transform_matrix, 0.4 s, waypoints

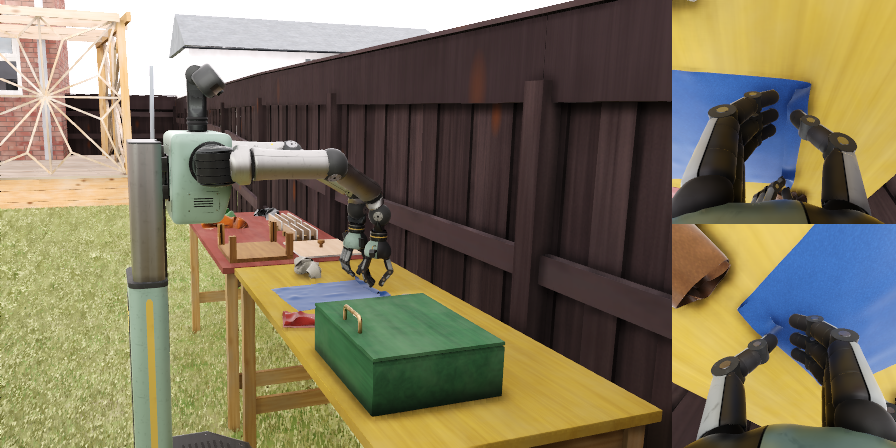R 645 -77 50, -3 0 -100, -84 54 2, 13, tips 0 -17 145, 23 15 147, 0 14 147, -23 15 147. L 631 92 47, -3 0 -100, 100 6 -3, 13, tips 0 16 145, 23 -15 146, 0 -14 146, -23 -16 146. Base. Camera -209 -2018 634, 33 93 -18, 94 -34 1
right matrix: -0.544 -0.839 -0.025 0.645 -0.839 0.544 0.002 -0.077 0.012 0.023 -1.000 0.050; gripper: 0.013; thumb: 0.000 -0.017 0.145; index: 0.023 0.015 0.147; middle: 0.000 0.014 0.147; ring: -0.023 0.015 0.147
left matrix: -0.055 0.998 -0.027 0.631 0.998 0.055 0.003 0.092 0.005 -0.027 -1.000 0.047; gripper: 0.013; thumb: 0.000 0.016 0.145; index: 0.023 -0.015 0.146; middle: 0.000 -0.014 0.146; ring: -0.023 -0.016 0.146
base: 0.000 0.000 0.000

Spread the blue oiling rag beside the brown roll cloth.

right matrix: -0.277 -0.961 -0.016 0.642 -0.961 0.277 0.001 -0.075 0.003 0.016 -1.000 0.045; gripper: 0.012; thumb: 0.000 -0.016 0.145; index: 0.023 0.014 0.147; middle: 0.000 0.015 0.147; ring: -0.023 0.014 0.147
left matrix: -0.054 0.998 -0.028 0.627 0.999 0.055 0.003 0.085 0.005 -0.028 -1.000 0.043; gripper: 0.009; thumb: 0.000 0.017 0.145; index: 0.023 -0.015 0.147; middle: 0.000 -0.014 0.147; ring: -0.023 -0.015 0.146
